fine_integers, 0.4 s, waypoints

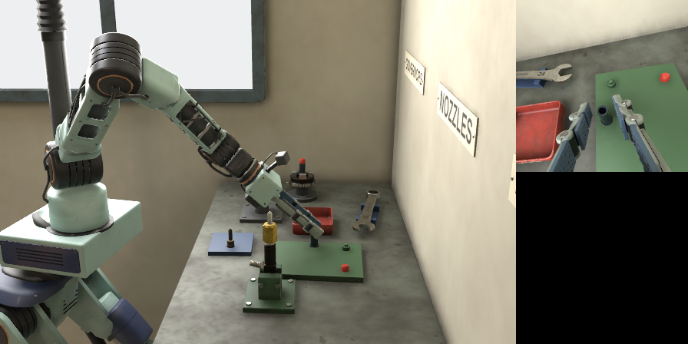R 535 165 64, 70 23 -68, 32 -95 1, 37. Base. Camera 820 -1170 640, -28 91 -31, 96 29 -1
53494,16504,6438,-27347,-4473,-12025,3697,0,0,0

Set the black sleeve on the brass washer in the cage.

53474,16505,6253,-27351,-4457,-12020,0,5,12,0
